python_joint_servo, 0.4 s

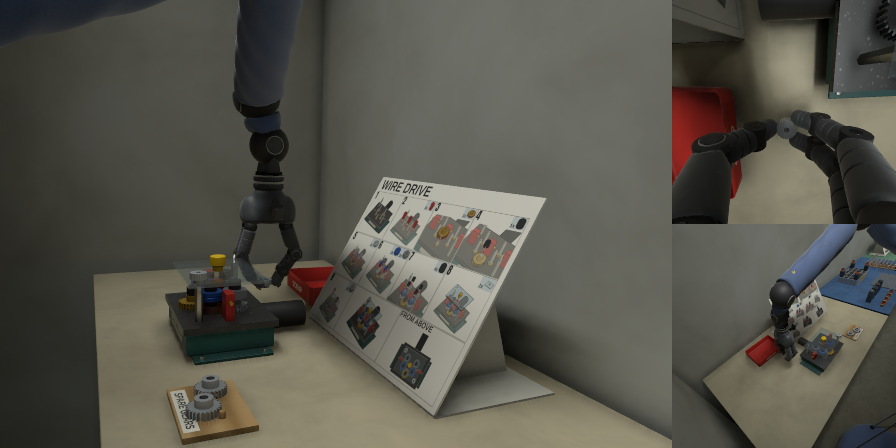R joints 114 16 -120 107 -62 16 7, 705 13 56, -1 -1 -100, -99 14 1, 14, tips 0 -19 176, 15 18 177, -15 18 177. Torso joints 605. Camera 341 -1029 323, 44 89 -14, 90 -44 3
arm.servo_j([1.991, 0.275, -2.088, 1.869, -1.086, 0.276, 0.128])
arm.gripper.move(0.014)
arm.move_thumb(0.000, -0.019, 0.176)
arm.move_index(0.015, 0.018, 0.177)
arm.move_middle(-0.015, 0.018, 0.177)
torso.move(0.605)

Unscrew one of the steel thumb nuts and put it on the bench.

arm.servo_j([1.930, 0.274, -2.083, 1.859, -1.090, 0.212, 0.390])
arm.gripper.move(0.000)
arm.move_thumb(0.000, -0.009, 0.172)
arm.move_index(0.015, 0.010, 0.175)
arm.move_middle(-0.015, 0.011, 0.175)
